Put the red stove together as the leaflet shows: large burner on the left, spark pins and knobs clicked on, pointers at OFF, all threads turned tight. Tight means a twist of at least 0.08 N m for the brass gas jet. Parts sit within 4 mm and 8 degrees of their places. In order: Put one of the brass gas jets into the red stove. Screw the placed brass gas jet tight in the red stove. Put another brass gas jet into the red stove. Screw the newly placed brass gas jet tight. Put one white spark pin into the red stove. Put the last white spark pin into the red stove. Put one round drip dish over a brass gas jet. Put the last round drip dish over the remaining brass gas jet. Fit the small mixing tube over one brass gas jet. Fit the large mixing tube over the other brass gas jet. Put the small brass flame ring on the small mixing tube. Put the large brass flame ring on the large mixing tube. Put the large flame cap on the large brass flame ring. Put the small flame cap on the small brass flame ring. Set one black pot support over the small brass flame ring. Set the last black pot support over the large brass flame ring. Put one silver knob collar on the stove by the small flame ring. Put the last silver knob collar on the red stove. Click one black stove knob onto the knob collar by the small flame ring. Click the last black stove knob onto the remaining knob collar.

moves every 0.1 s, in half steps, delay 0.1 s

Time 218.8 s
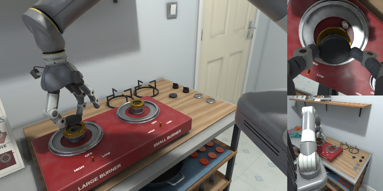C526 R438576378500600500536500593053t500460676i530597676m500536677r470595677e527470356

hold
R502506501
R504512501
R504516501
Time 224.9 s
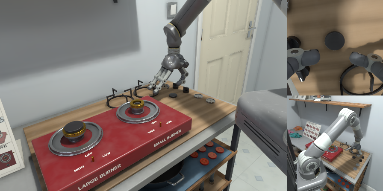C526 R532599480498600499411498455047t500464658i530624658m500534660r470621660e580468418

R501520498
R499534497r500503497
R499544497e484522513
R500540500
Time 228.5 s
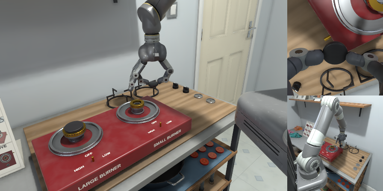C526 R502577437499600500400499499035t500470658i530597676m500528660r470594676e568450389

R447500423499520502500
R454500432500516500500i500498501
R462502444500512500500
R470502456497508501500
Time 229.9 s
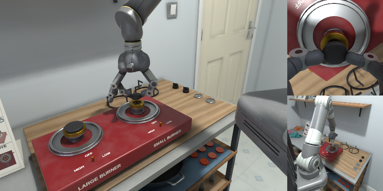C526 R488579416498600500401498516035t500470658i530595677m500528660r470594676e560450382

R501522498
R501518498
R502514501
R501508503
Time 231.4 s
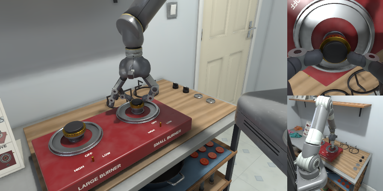C526 R488582416498600501401498516041t500467658i530595677m500531660r470594676e559450382

R507484552500490500500t500488514i500522486m500513516r500518490
R508492577498484499500t500475517i500519487m500523516r500516489
R509494592498478499500t500471513i500511491m500527509r500512491
R510496599500474500500t500469506i500509492m500529503r500510493
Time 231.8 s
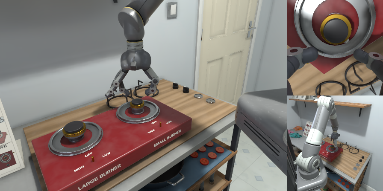C526 R489579429498600500400498506076t500450672i530616664m500550676r470615664e561454390

R512498600500470500500t500471502i500508493m500529501r500506495
R511498597500468500500t500475500i500505496m500524500r500504497
R511500597502468501500i500505496
R511502597502468501500t500491499r500504496
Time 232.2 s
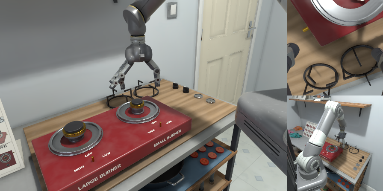C526 R492578451498600499402498483145t500416677i530623659m500584678r470622660e562461402

R511502597501466498500t500495499r500502498
R511504597501466498500i500501499
R509506596502470501500t500499500i500502498r500503497
R510508594502472501500r500503497
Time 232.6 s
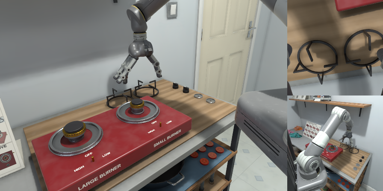C526 R494579473499600499409499458152t500410676i530623659m500587678r470622659e561473414

R510512588502476501500
R508516577502482501500
R507518563502486501500
R506522545502492501500i500503497
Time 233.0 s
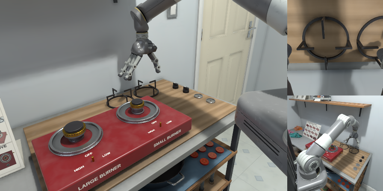C526 R496582492499600499418498443152t500410676i530623659m500587678r470622659e560487422

R503524529502496501500
R500518515
R500512506500498500500
hold
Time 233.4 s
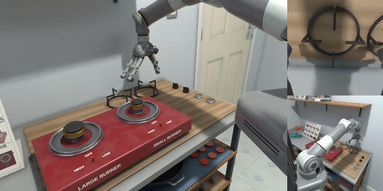C526 R497586497499600499420498440152t500410676i530622659m500587678r470622659e559492425

hold
hold
R500510500
R499522502
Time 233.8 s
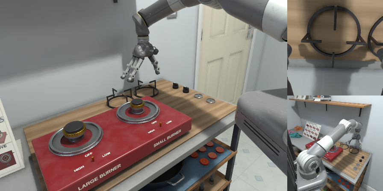C526 R496587497499600499420498440152t500410676i530622659m500587678r470622659e559493425

R499536502
R499542502
R499538502
R500530500
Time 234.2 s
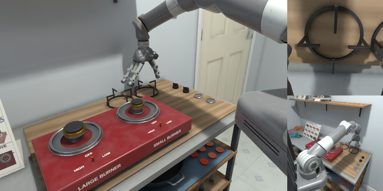C526 R496595498499600499420498440152t500410676i530622659m500588678r470622659e558497426

R500524500
R498524499t500504500i500502498m500493501r500503497
Rt500512500m500484502
Rt500503501m500490504r500502498
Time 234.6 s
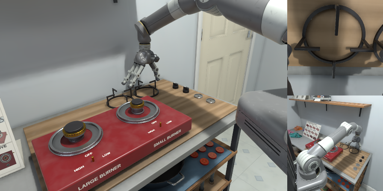C526 R496596498496600497420495440152t500412676i530622659m500591676r470622660e559498428

R501516498506502491500t500506502i500499501m500481506r500499501
Rt500509503i500495504m500473507r500495504
Rt500512503i500492506m500471507r500492506
Rt500510502i500491507r500491507
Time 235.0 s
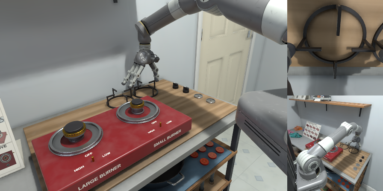C526 R496596498495600497420494440145t500420678i530618662m500588676r470618663e559498427

Ri500492506r500492506
Ri500492505r500492505
Ri500495503r500496503
Rt500504500i500497502m500475505r500497502
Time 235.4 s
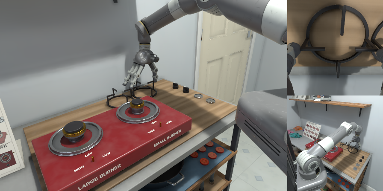C526 R496596498494600497420494440137t500426679i530608670m500586677r470608670e559498428

Ri500495503m500474505r500496502
Rt500504500r500499501
Rt500504500i500497502m500474505r500499501
Ri500498501r500497501
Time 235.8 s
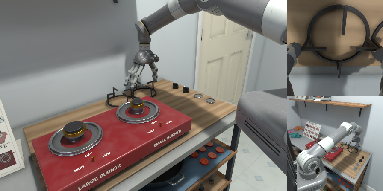C526 R496596498494600497420493440131t500428679i530603673m500582677r470606671e560498428

Ri500498501m500477504r500498501
Rt500497500i500504497m500484504r500505496
R503520499t500488499i500512492m500497503r500513492
Rt500483497i500522484m500505501r500520486
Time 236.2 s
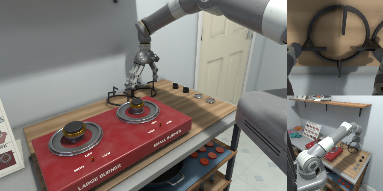C526 R496596498494600497420493440131t500427679i530604672m500581677r470602674e560498428

Rt500485497i500519486m500505501r500517487
Rm500500502r500511492
Rm500497503
Rm500494503r500505496
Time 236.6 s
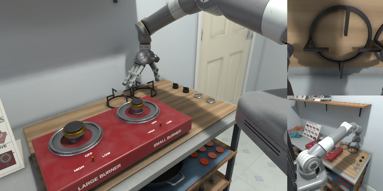C526 R497597498495600497420495440152t500412676i530624657m500594676r470618663e559498427

Rt500499500m500490504r500506494
Rm500488505
R501506498m500487505r500503497
R501498498m500485505r500505496
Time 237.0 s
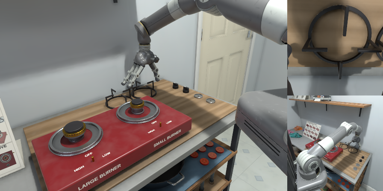C526 R496597498496600497420495440152t500410676i530625657m500595676r470620661e559498427

R503482499m500485505
R504464501m500485505
R502456501r500501499
R500462500m500503499
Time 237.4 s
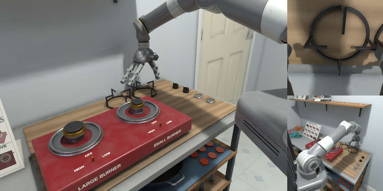C526 R496591498498600499420498440147t500410676i530625657m500580681r470625657e558494425

R500474500m500507497
R500486500m500508497
R500494500m500505498
hold
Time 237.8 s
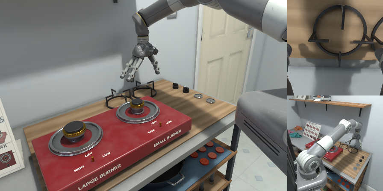C526 R496586498499600499420499440152t500410676i530625657m500586679r470625657e558493425

hold
hold
R501500498t500499500m500501500
R505498493500508500500t500497500m500504500
R509498488500520500500
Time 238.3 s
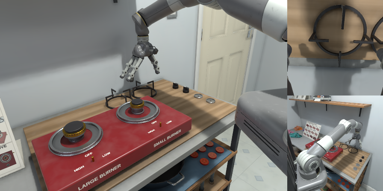C526 R496586498499600499419499441152t500410676i530625657m500588678r470625657e559492424

R511496483500532500500m500502500
R513496479500542500500
R515496478500556500500
R516496476500566500500
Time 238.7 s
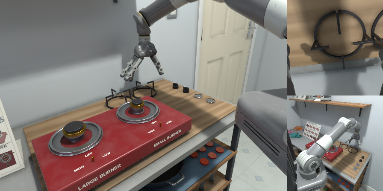C526 R499586494499600500406499466152t500407676i530625657m500590678r470625657e560485421

R516496476500570500500
R513496479500572500500
R511496483500572500500
R511498483500570500500
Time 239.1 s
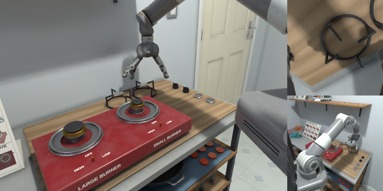C526 R502585489499600501402499520152t500407676i530625657m500590678r470625657e560478417

R508498486500570500500
R507498488500570500500
R504498491500570500500
R503498493500570500500
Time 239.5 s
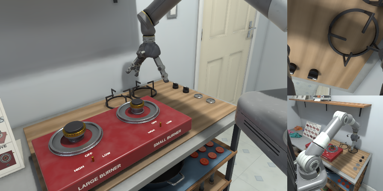C526 R504584486499600501427499569152t500407676i530625657m500590678r470625657e558474413

R503500493500570500500
R501500496500570500500e477498482
R499500497500570500500
R496500499500570500500
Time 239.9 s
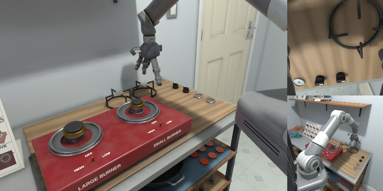C526 R504584485500600501474499597152t500407676i530625657m500590678r470625657e553474409

R497502501500572500500
R497502503500570500500
R494502504500570500500
R493500506500570500500
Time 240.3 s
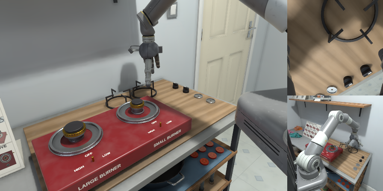C526 R503585485501600501529499596152t500407676i530625657m500590678r470625657e549476407

R493500506502570501500
R493502508502570501500
R492502510500570500500
R489502511500570500500
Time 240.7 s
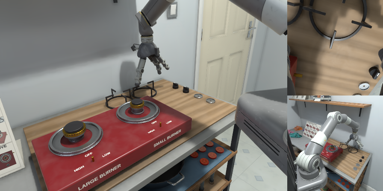C526 R502585487501600501575499566152t500407676i530625657m500590678r470625657e544479406

R490504509500570500500
R489502511500570500500
R490502513500570500500
R488502513500570500500
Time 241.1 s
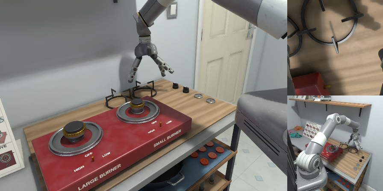C526 R499585489501600500599499517152t500407676i530625657m500590678r470625657e540485406

R487504512500572500500
R486504514500570500500
R488502514502568501500
R490502513502564501500
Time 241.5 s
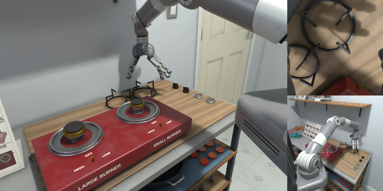C526 R496586492501600499593498463152t500407676i530625657m500590678r470625657e536492407

R489502511500556500500
R491502512500548500500
R494502509500538500500
R496500505500528500500
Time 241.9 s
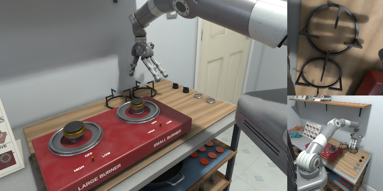C526 R494586495501600499570498428152t500407676i530625657m500590678r470625657e535497408

R497500503500518500500
R499502504500510500500
R499500502
hold
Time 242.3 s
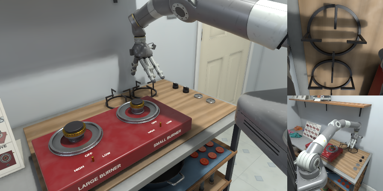C526 R493587496501600499560498420152t500407676i530625657m500590678r470625657e535499409

hold
hold
R501510498
R501522498
R501536498
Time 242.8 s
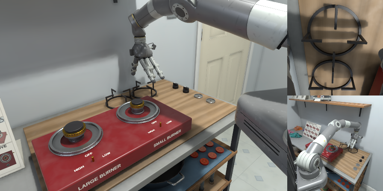C526 R493588495501600499560498420152t500407676i530625657m500590678r470625657e535500409

R501544498
R501540498
R500528500t500504500m500496500
R502518501t500503501i500499501m500495502r500499501
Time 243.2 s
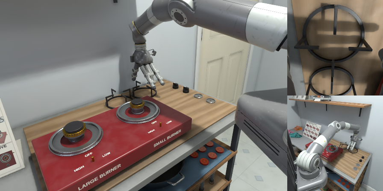C526 R493597495501600499560498420152t500407676i530625657m500590678r470625657e534503410

R502510501t500503500i500499500m500497500r500499500
Rt500502501m500495502r500499501
Rt500507502i500497503m500488503r500495504
Rt500500499i500503497m500499500r500501500
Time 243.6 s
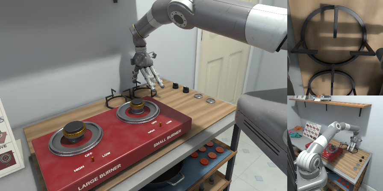C526 R494599495501600499560498420150t500411677i530620661m500585679r470624657e534504410

Rt500503501i500503497m500496501r500498502
Rt500507502i500498501m500490502r500493505
Rt500511504i500492506m500484504r500492506
Rr500492506
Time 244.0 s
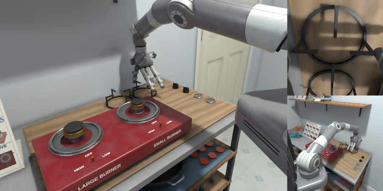C526 R494599495501600499560498420143t500413677i530621660m500580681r470619662e534504410

Rt500511503i500492506m500485503r500492505
Ri500492505r500492505
Ri500492505r500492505
Ri500492505m500484503r500492505
